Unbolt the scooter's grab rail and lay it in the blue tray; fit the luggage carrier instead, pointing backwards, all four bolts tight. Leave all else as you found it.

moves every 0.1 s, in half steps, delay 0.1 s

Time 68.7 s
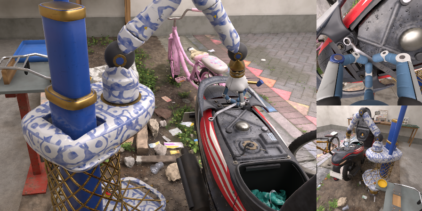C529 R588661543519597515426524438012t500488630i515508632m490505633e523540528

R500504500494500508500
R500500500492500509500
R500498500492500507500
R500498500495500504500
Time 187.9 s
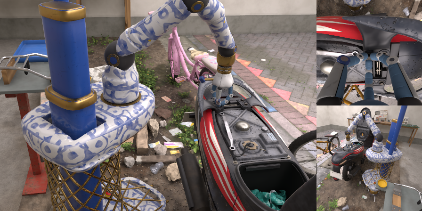C529 R571664550500600500519500598008t500487645i510506645m490505645e529548505

R500496500500382500500
R500496500500380500500
R499498498502380499500e508530461
R500498500502380499500
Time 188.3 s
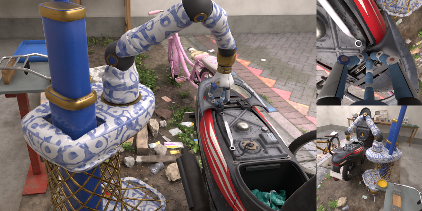C529 R571664550500600500435500576008t500487645i511505646m491506645e531554497

R500498500500382500500
R500498500500382500500e508532469
R500498500500412500500
R500498500500460500500i490491493m509496495
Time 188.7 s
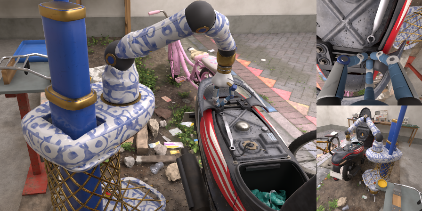C529 R571664550500600500400500500008t500488645i511505646m491506645e533561491

hold
Rt500506497i491493495m506496497
Rt500504498i494495496m503497498
Rt500502499i497497498m502499499
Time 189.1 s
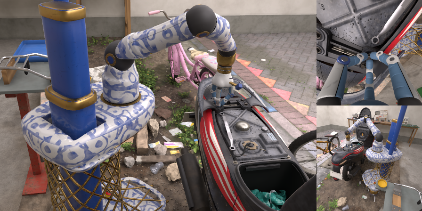C529 R571664550500600500400500491010t500487645i512505646m490507645e533561491

Rt500500499i500500499m501500500
Rt500499500i501500500m500501500
R502498499t500499500i501501500m499501500
Rt500498500i501501500m498501499
hold
Rt500499500
hold
R498496501500530500500t500499501i502501500m498501501
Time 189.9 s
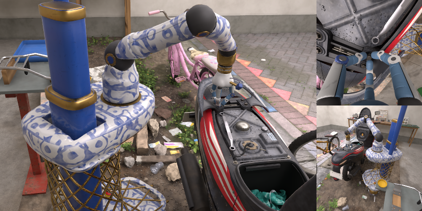C529 R571663550500600500400500491014t500485645i514506646m488508645e533561491

R498492501500578500500t500498501i502502500m497501501
R500490500500610500500t500498501m497501502e488468523
R500490500500620500500t500498501i501502501m497500502e487468525
R500492500500620500500m498500501e488468529
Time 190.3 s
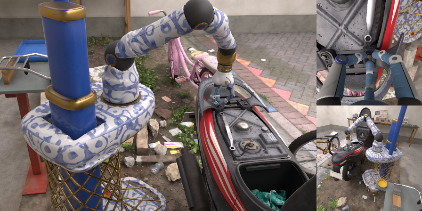C529 R571661550500600500427500568020t500482646i516509646m485509647e530554495

R500496500500618500500m499500500e489468533
R500498500498618501500
R500500500498620501500
R500500500500618500500e490476535
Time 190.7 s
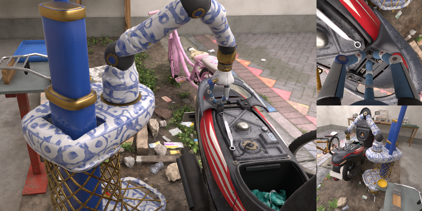C529 R571661549500600500496500600021t500482647i516509647m484509647e528548504

R500500500500618500500
R500500500500620500500
R498498501500620500500
R497498500500618500500e489484533
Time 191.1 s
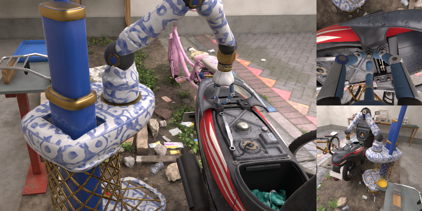C529 R571661550500600500576500565021t500482647i516509647m484509647e525543512

R500500500498618501500
R502500499498620501500
R500500500500618500500
R500500500500620500500
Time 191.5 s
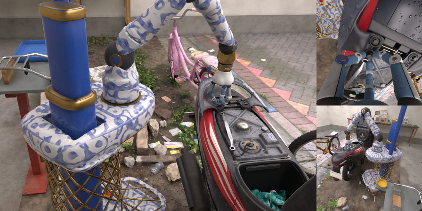C529 R571661549500600500598500482021t500482647i516509647m484509647e523540520

R500500500500618500500e491492532
R500500500497618500500
R499500498497620500500
R500500500500618500500
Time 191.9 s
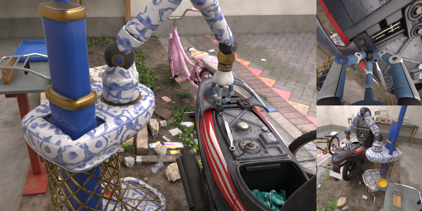C529 R571661549500600500547500412021t500482647i516509647m484509647e521538528

R500498500500618500500e491496529
R500500500499618498500
R500502500497620500500
R500504500498618501500
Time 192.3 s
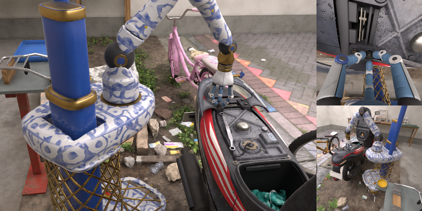C529 R571661549500600500461500408021t500482647i516509647m484509647e519538536

R500508500500618500500e496504532
R500508500499586498500e500504521
R500508500499540498500t500501500i499500500
R499506498500510500500t500505500i495497500m504498500
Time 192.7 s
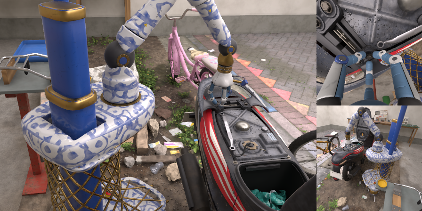C529 R571663549501600500415500448021t500482647i516509647m484509647e519539541

hold
Rt500505500i495497500m504498500
Rt500501499i498499499m501499499
Rt500504498i495497497m505497497
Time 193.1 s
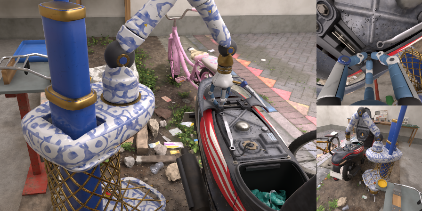C529 R571663549500600500414500449011t500486646i511506646m488507646e519539541

Rt500508495i490494493m510494494
Rt500511495i488493492m512493493
Rt500510495
R500498500500468500500i489494494
R500498500500420500500
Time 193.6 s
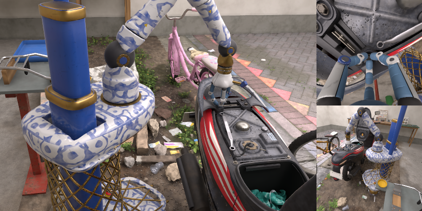C529 R571664549500600500419500441008t500488646i509506645m489506645e520539540

R498498501500390500500
R498498501500382500500
R498498501501380502500e509502458
R500498500501382502500
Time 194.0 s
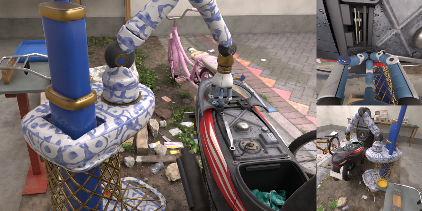C529 R571663549500600500492500400008t500488646i510506646m490507645e521539533

R500498500503382500500
R498498501502382499500
R497498500500380500500e510504460
R499498498501380502500
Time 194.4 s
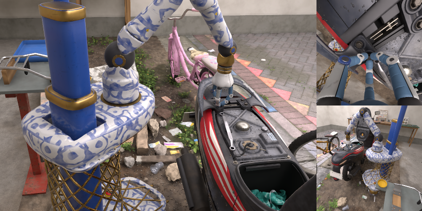C529 R571663550501600499573499431008t500488646i510506646m490507645e523540525

R500498500501380502500
R500498500500382500500
R499498498500382500500e509512458
R499498498501382502500
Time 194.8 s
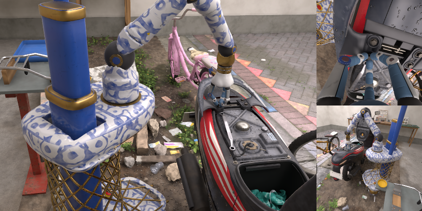C529 R571663550500600499599500515008t500488646i510506646m490507645e526542517

R500498500501382502500
R500498500500382500500
R500498500502382499500e509520458
R500498500501382502500
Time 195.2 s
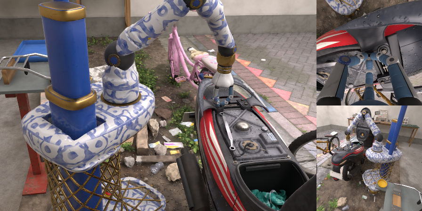C529 R571664550500600500550500586008t500488646i510506646m490506645e528546508

R500496500500382500500
R500498500500380500500e508524461
R500498500502382499500
R500496500502382499500
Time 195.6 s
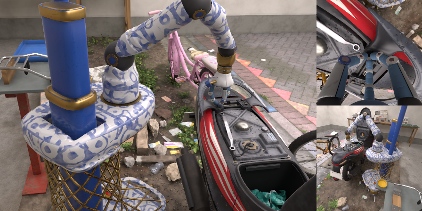C529 R571663549500600500465500594008t500488646i510506646m490507645e530552500

R500496500500380500500e510530465
R501498502500382500500
R500498500500382500500
R498496501502380499500e508532469
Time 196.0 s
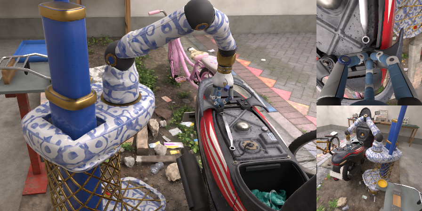C529 R571663549500600500405500530008t500488646i510506646m490507645e532558493

R500496503502412499500
R500498500500460500500
R498498501500490500500i489493493m509492494
hold
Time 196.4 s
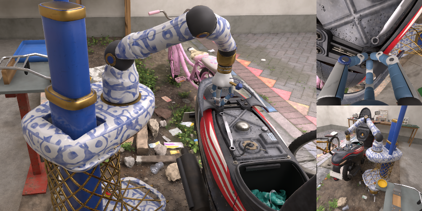C529 R571663549500600500400500490008t500488646i510505646m490507645e533561490

Rt500508496
Rt500504498i495497497m504497497
Rt500500499i500501500m500501500
Rt500499500i501501500m499501500
Rt500499500i501501500m499501500
R500498500t500498500i501501500m498501500
Rt500497500i502501500m497501500
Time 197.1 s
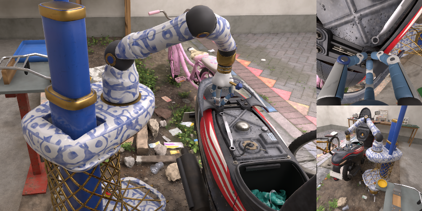C529 R571663550500600500400500491012t500486646i512506646m489508645e532561490

Rm498501500
Ri502501500
Rt500499500i502502500m498501501
Rt500499500
R500496500500532500500t500498500
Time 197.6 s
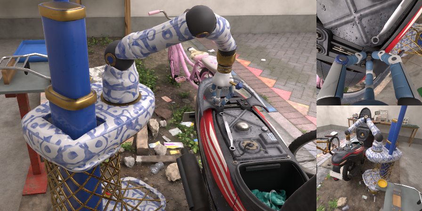C529 R571663550500600500400500491018t500483646i515508646m486509646e532561490

R500492500500580500500e492476518
R500490500498608501500m499500500e488468523
R500490500498618501500e488466529
R500492500500620500500e489466530
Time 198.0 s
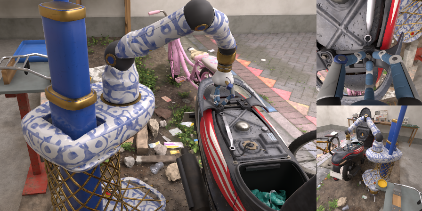C529 R571661550500600500419500559020t500481646i515509646m485509646e530555495

R500496500500618500500e489468530
R500500500498618501500
R500500500498618501500
R500498500500618500500e489476533
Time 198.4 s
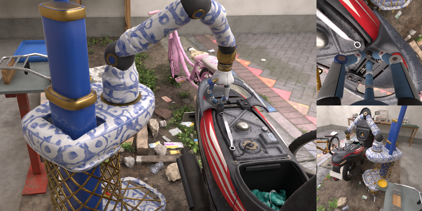C529 R571661550500600500495500600021t500481646i515509646m484509646e528548503

R500498500500620500500
R500500500500618500500
R500500500500620500500
R500500500498618501500e490484535
